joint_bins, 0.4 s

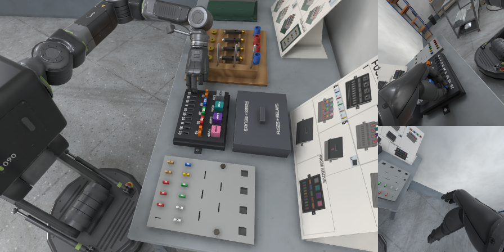R joints 144 51 -84 117 -80 98 -113, 395 -183 322, 0 0 -100, 100 0 0, 96, tips 15 -12 123, 21 106 124, 4 106 125, -13 107 122, -28 104 102. L joints 66 93 -59 92 132 -79 -80, 380 460 55, 3 -7 -100, -27 96 -7, 1, tips 15 -40 124, 24 -55 125, 6 -56 125, -10 -42 56, -22 -42 51. Torso joints 188. Base. Camera 663 -86 655, -30 51 -81, 90 43 -6

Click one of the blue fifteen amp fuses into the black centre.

128 128 128 128 128 128 128 255 128 128 128 128 128 128 128 128 128 128 128 128 128 128 128 127 129 127 130 128 133 130 0 128 126 127 127 130 127 128 128 128 128 128 128 128 128 128 128 128 128 128
